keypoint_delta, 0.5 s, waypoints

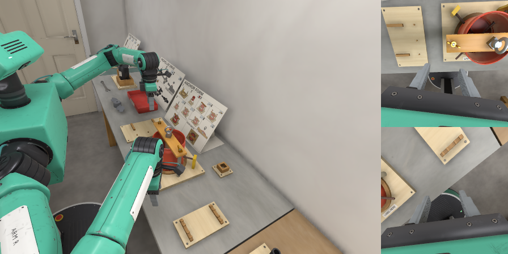R -67 595 422, 10 99 1, -1 1 -100, 59. L -154 483 846, 1 100 0, 30 0 -95, 58. Base. Camera 768, 5 58 81, 100 -8 0

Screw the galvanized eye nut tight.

R500500500500500501500500501 L481498522499500500499499500 B500500500
